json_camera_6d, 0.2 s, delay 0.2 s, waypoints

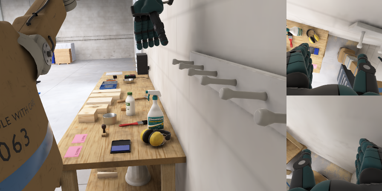R 111 493 272, 72 33 61, 53 31 -79, 156, tips 0 -96 181, 43 93 184, 14 93 184, -14 93 184, -43 93 184. L 49 -228 1006, 21 95 21, 31 14 -94, 156, tips 0 97 180, 43 -93 183, 14 -93 183, -14 -93 183, -43 -93 183. Camera 1519, -4 -97 -25
{"right": {"position": [0.111, 0.493, 0.272], "rotation": [0.451, -0.891, -0.051, 0.529, 0.313, -0.789], "gripper": 0.156, "thumb": [0.000, -0.096, 0.181], "index": [0.043, 0.093, 0.184], "middle": [0.014, 0.093, 0.184], "ring": [-0.014, 0.093, 0.184], "little": [-0.043, 0.093, 0.184]}, "left": {"position": [0.049, -0.228, 1.006], "rotation": [0.928, -0.264, 0.264, 0.307, 0.141, -0.941], "gripper": 0.156, "thumb": [0.000, 0.097, 0.180], "index": [0.043, -0.093, 0.183], "middle": [0.014, -0.093, 0.183], "ring": [-0.014, -0.093, 0.183], "little": [-0.043, -0.093, 0.183]}}

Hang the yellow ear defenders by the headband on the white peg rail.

{"right": {"position": [0.111, 0.493, 0.272], "rotation": [0.450, -0.892, -0.053, 0.528, 0.313, -0.789], "gripper": 0.156, "thumb": [0.000, -0.096, 0.181], "index": [0.043, 0.093, 0.184], "middle": [0.014, 0.093, 0.184], "ring": [-0.014, 0.093, 0.184], "little": [-0.043, 0.093, 0.184]}, "left": {"position": [0.059, -0.184, 1.085], "rotation": [0.886, -0.313, 0.343, 0.392, 0.112, -0.913], "gripper": 0.156, "thumb": [0.000, 0.097, 0.180], "index": [0.043, -0.093, 0.183], "middle": [0.014, -0.093, 0.183], "ring": [-0.014, -0.093, 0.183], "little": [-0.043, -0.093, 0.183]}}
